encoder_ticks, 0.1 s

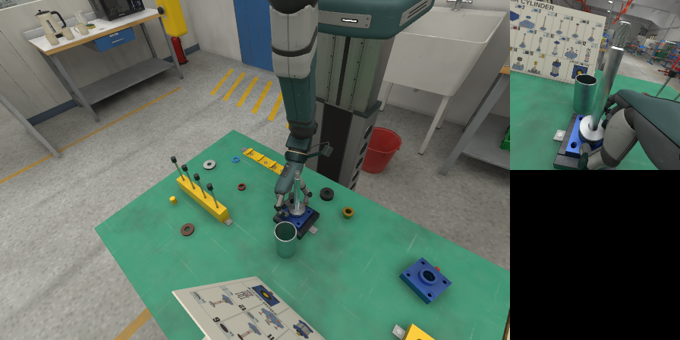R joints -21 88 112 -66 42, 430 175 53, 10 47 -88, 98 -21 0, 38, tips 15 11 114, 15 83 114, 6 44 74. Torso joints 937. Base. Camera 751 415 645, -43 -54 -72, -70 70 -11
1814,3052,3325,1298,2528,38,15,11,114,15,83,114,6,44,74,937,0,0,2048

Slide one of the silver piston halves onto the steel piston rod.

1844,3025,3378,1272,2531,37,15,11,114,15,83,114,6,43,73,937,0,0,2048
